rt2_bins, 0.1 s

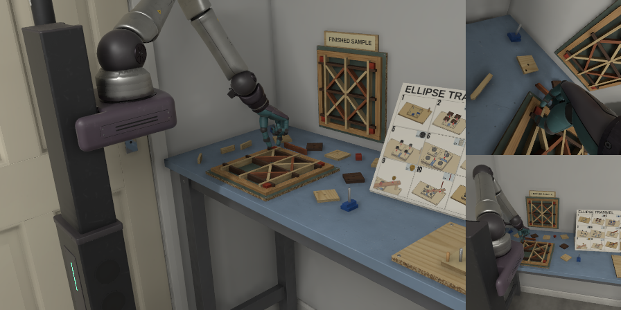R 565 67 922, -9 -12 -99, 100 1 -9, 11, tips 15 29 124, 15 65 126, 7 43 72, -10 41 64, -22 40 58. Base. Camera -475 -1225 1508, 53 78 -35, 81 -59 -8

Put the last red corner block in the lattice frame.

0 128 128 130 128 128 128 227 128 128 128 128 128 128 128 128 129 128 128 129 128 128 128 128 128 128
